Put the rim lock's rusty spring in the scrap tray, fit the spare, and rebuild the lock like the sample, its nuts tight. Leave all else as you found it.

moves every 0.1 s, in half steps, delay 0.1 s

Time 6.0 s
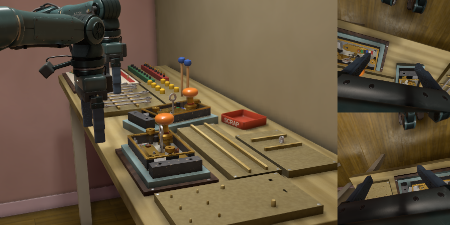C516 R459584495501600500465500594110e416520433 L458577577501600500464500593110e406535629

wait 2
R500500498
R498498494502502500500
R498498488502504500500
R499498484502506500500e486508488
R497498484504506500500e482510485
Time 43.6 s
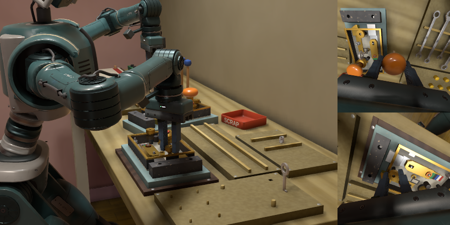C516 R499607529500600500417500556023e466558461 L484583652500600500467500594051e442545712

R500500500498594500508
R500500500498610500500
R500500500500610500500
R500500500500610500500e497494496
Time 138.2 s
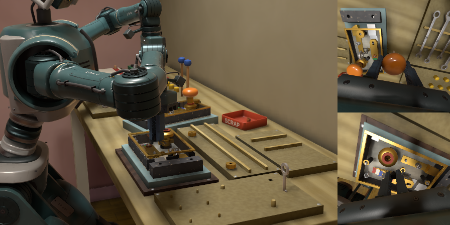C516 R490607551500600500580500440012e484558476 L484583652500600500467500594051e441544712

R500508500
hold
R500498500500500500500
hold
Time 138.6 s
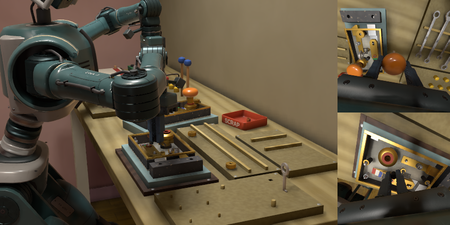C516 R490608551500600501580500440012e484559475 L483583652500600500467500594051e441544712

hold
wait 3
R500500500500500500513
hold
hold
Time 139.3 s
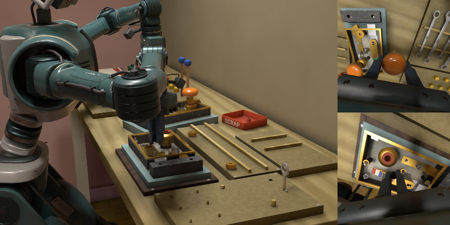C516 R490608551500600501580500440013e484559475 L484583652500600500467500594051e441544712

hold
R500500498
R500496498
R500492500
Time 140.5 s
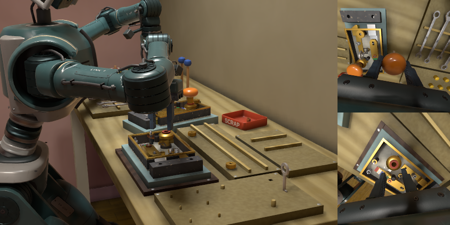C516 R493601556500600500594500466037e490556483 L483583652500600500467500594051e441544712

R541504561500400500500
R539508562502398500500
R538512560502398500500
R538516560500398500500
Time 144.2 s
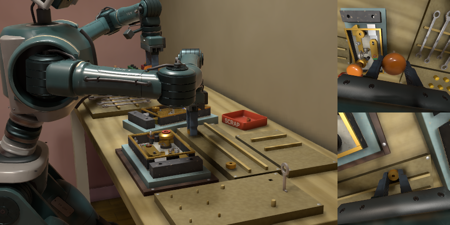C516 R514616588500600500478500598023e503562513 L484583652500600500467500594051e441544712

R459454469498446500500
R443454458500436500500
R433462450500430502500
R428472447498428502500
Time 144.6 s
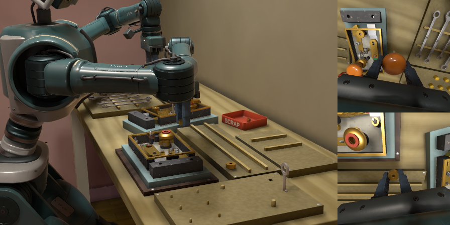C516 R505606582501600500443500582023e502558507 L484583652500600500467500594051e441544712

R426482446498430502500
R433492450498434502500
R445502458498440502500
R464510473498456502500
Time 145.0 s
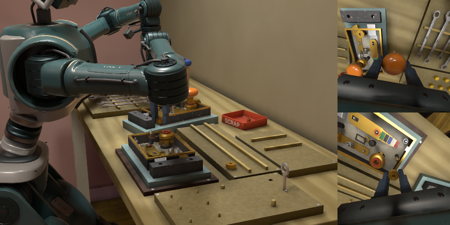C516 R492602572500600500412500548023e498557496 L484583652500600500467500594051e441544712

R481516487500474500500
R493512497500488500500
hold
hold
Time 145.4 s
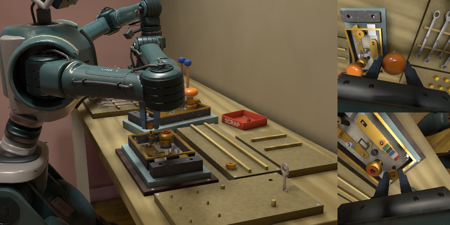C516 R485604567500600500402500520023e496559493 L484583652500600500467500594051e441544712

R500500500500500500500
hold
R500500500500496500500
R500500502500492500500
R500500502500490500500
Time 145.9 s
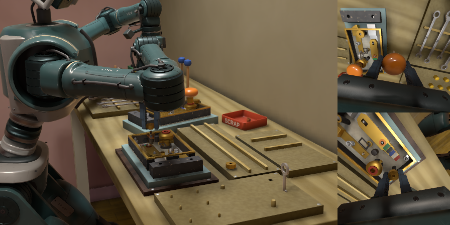C516 R485604567500600500402500518023e496559493 L484583652500600500467500594051e441544712

R500500502500488500500
R500500502500490500500
R500500502500490500500
R500502500500490500500
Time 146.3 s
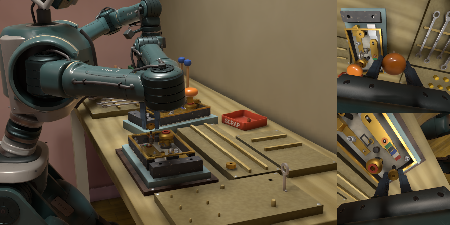C516 R485604567500600500400500510023e497559494 L484583652500600500467500594051e441544712

R500502500500490500500
R498500502500490500500
R498500502500490500500
R500506500
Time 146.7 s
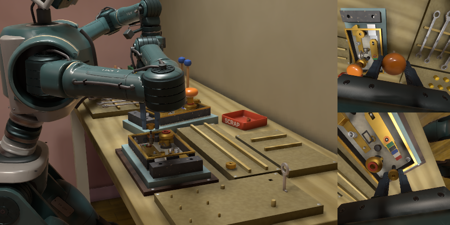C516 R485605568500600500400500502023e497559494 L484583652500600500467500594051e441544712

R500510500500498500500
R500510500
R500510500e499500496
Re499498496
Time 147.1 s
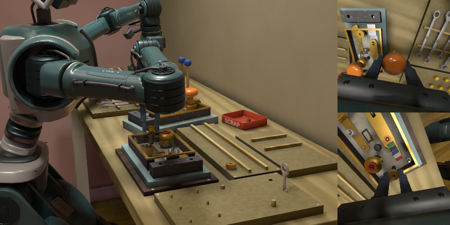C516 R485607568500600500400500500023e497560494 L483583652500600500467500594051e441544712

hold
hold
R500500500500546500500
R500500500500592500500
R500500500500608498500
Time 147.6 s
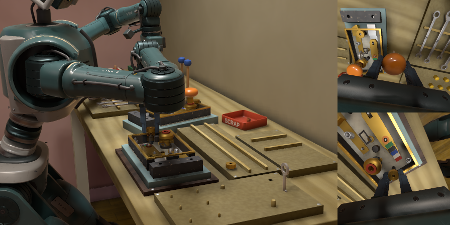C516 R485607568500600500401500514023e497560494 L483583652500600500467500594051e441544712

R500500500500610498500
R500500500500610498500
R500500502500610498500e500492502
R498500502500610498500
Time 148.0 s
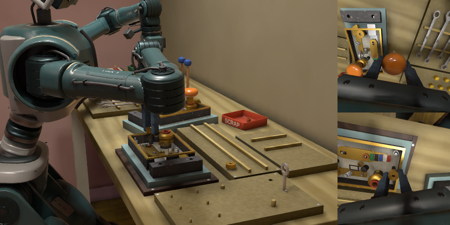C516 R485607568499600500443500582023e496560494 L484583652500600500467500594051e441544712

R498500502499610496500
R498500502500610498500
R498500502500610498500
R499500504500610498500e502494502
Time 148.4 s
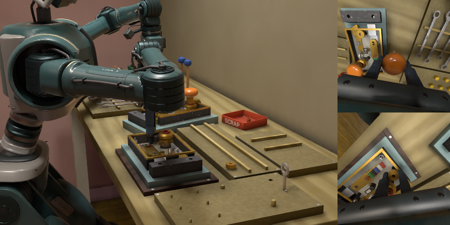C516 R485607567500600500522500597023e496560493 L484583652500600500467500594051e441543712

R499500504500610498500
R499500506500610498500
R499500506500610498500
R501500506502610498500
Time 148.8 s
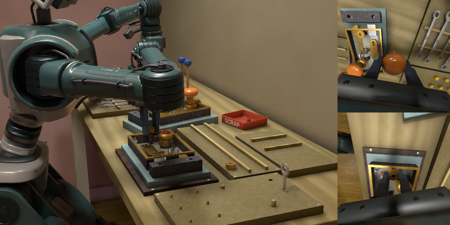C516 R485607567500600500587500549023e496559493 L483583652500600500467500594051e441544712

R502500508502610498500
R504500507502610498500e502490502
R504500507501610496500
R504502507501610496500
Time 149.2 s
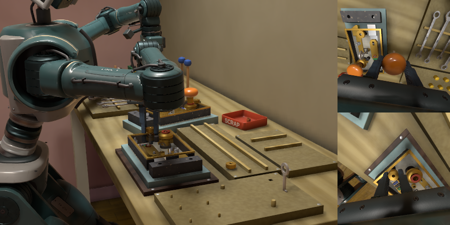C516 R484607567499600500595501469023e496558493 L483583652500600500467500594051e441544712

R503500505501610496500
R505500505501610496500
R505500505499610496500
R505500505499610494500
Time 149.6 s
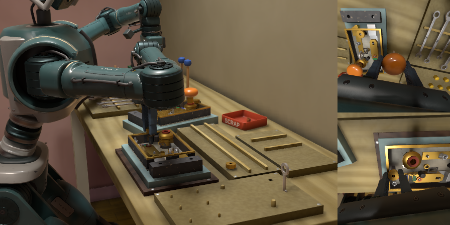C516 R484607567499600500541501409023e496558493 L483583652500600500467500594051e441544712

R507500503499612494500
R507500503499610496500
R506500501497610496500
R506500501497610496500
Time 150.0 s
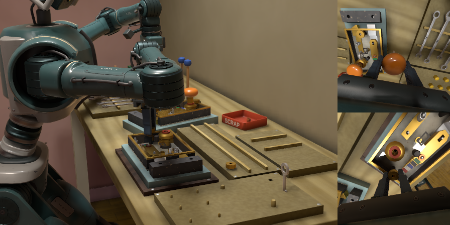C516 R484607568499600501460500409023e496558493 L483583652500600500467500594051e441544712

R506500501497604496500
R504500499500564498500e500492500
R504500499500522498500
hold
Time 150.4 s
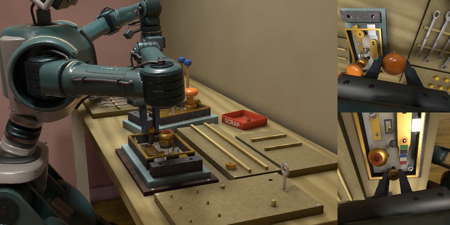C516 R484607568500600500411500455023e496557493 L483583652500600500467500594051e441544712

hold
hold
R500500500500500500500
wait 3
R502500500500454500510
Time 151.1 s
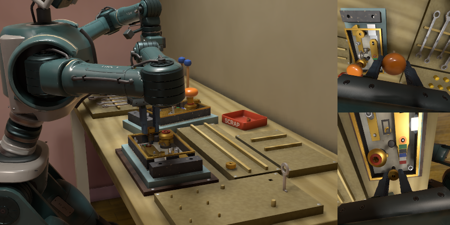C516 R484607568500600500410500457023e496556493 L484583652500600500467500594051e441544712

R504500499500406500508
R502500500500390500500
R500500500500390500500
R500500500500390500500e500498500
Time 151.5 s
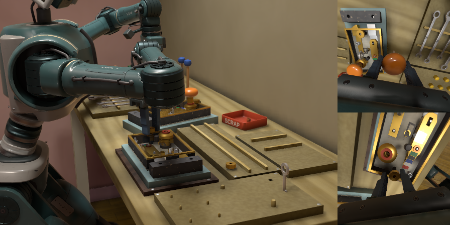C516 R485607568500600500446500416031e496557493 L484583652500600500467500594051e441544712

R500500500500390500500
R500500498500392502500
R500502498500392502500
R500500500500390500500e500496502
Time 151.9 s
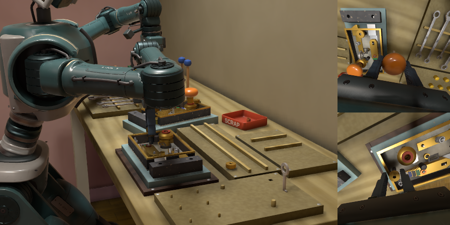C516 R485607568500600500526500403031e496558493 L484583652500600500467500594051e441543712

R500500500500388500500
R500500500500390502500
R500500500500390502500
R500500500500390500500
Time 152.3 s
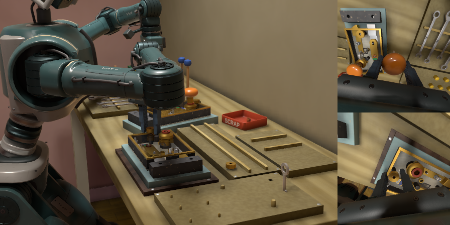C516 R485607568500600500589500454031e496558493 L483583652500600500467500594051e441544712

R500500500500390500500
R500500500500390502500e500496498
R500500500500390502500
R500500500500390500500
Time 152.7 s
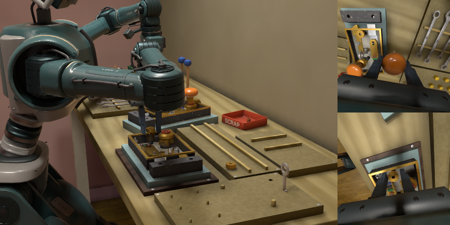C516 R485607568500600500594500535031e496559493 L484583652500600500467500594051e441544712

R500500500500390500500
R500500500498390502500
R500500500498390502500e502498500
R500500500500390502500
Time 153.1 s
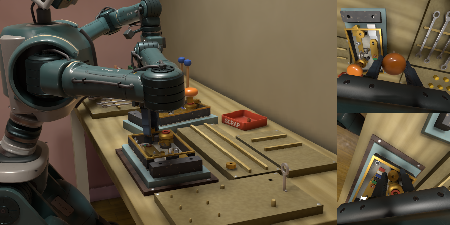C516 R485607568500600500537500593031e496559494 L484583652500600500467500594051e441544712

R500500498500392500500
R500500498500390500500
R500500500500390502500e500500498
R500500500500390502500
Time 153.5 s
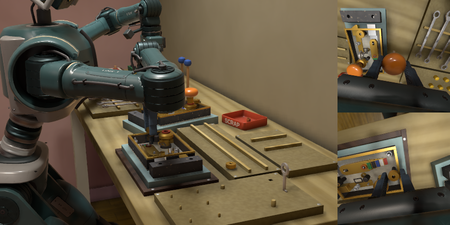C516 R485607568500600500456500590031e496560494 L483583652500600500467500594051e441544712

R500500500500390502500
R500500500500390502500
R500500500500398500500e500498500
R500500500500436500500
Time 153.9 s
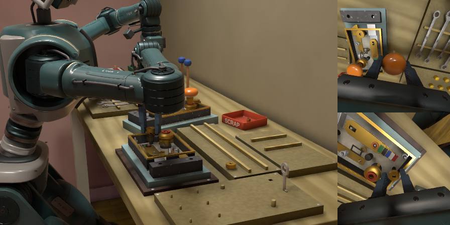C516 R485607568500600500407500538031e496561493 L484583652500600500467500594051e441544712

R500500500500484500481
R500500500500544500500
R500500500500588498500
R502500500500608498500
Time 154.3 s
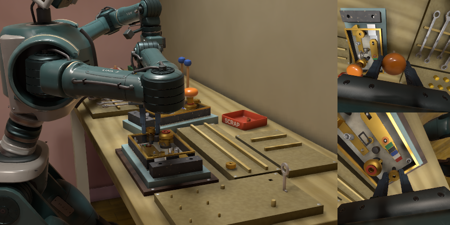C516 R485607567500600500401500514024e496560493 L483583652500600500467500594051e441544712

R502500500500610498500
R502500500500610498500e500492498
R502500502500610498500
R502500502499612496500
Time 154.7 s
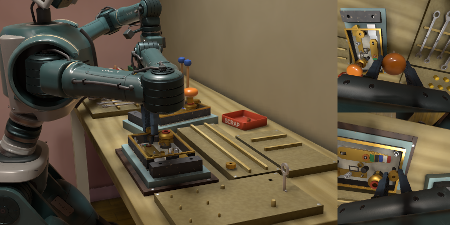C516 R485607567499600500443499582023e496560493 L483583652500600500467500594051e441544712

R502500502497610496500
R502500500498610498500
R500500502500610498500
R500500502499610496500
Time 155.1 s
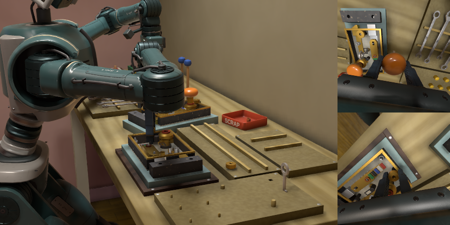C516 R485607567499600500523500597023e496560493 L483583652500600500467500594051e441544712

R500500502498610498500e503492504
R502500502500610498500
R502500502500610498500
R502500502500610498500
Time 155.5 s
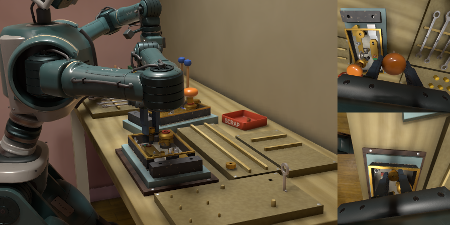C516 R485608567500600500587500549023e496559493 L483583652500600500467500594051e441544712

R502500502500610498500
R502500502500610498500
R502500502500610498500
R502500502500610498500e500490502
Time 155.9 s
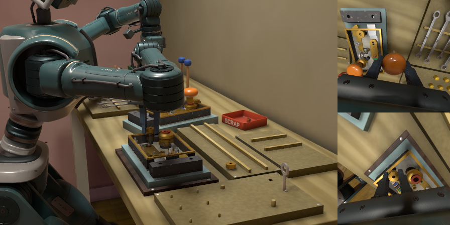C516 R485608567499600501595501468023e496559493 L483583652500600500467500594051e441544712

R502500502499610496500
R502500502497610496500
R502500502498610498500
R502500502499612496500
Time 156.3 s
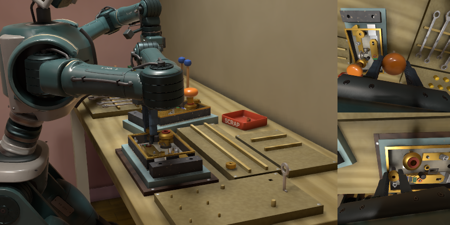C516 R485608567499600501540501409023e496558493 L483583652500600500467500594051e441543712

R502500502499612496500
R502500502498610498500
R502500502498610498500
R502500500498610498500e503490504
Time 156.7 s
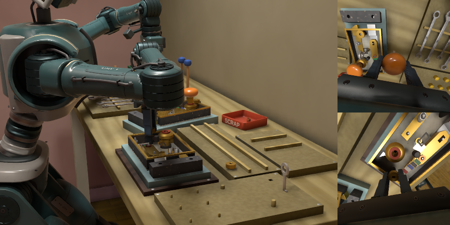C516 R485608567500600501459500409023e496558493 L483583652500600500467500594051e441544712

R502500500498602498500
R502498500498564498500
hold
R502498502500504498500
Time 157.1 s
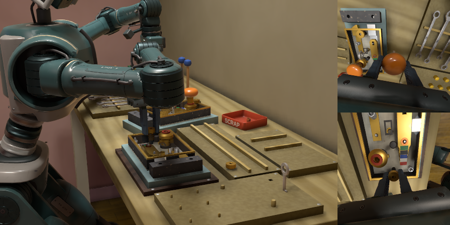C516 R485608568500600500410500455023e496557493 L483583652500600500467500594051e441544712

hold
hold
R502498500500452500510
R502498500500406500508
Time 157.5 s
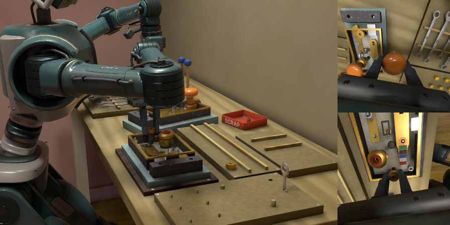C516 R485608568500600500409500458023e496557493 L484583652500600500467500594051e441544712

R500500500500390500500
R500502500500390500500e500498500
R500500500500390500500
R500500500500390500500
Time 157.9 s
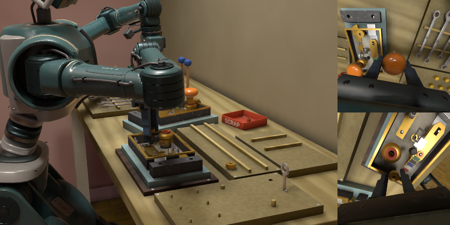C516 R485608568500600500464500407031e496557493 L484583652500600500467500594051e441544712

R500500500498390502500
R500500500498390502500
R498500500500390502500
R498500500500388502500e500496500
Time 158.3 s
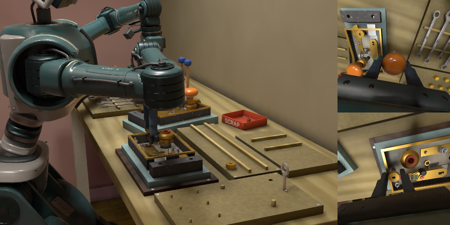C516 R485608568500600500545500411031e496558493 L484583652500600500467500594051e441544712

R500500500500388500500
R502500500500390500500
R500500500500390502500
R500500500500390502500
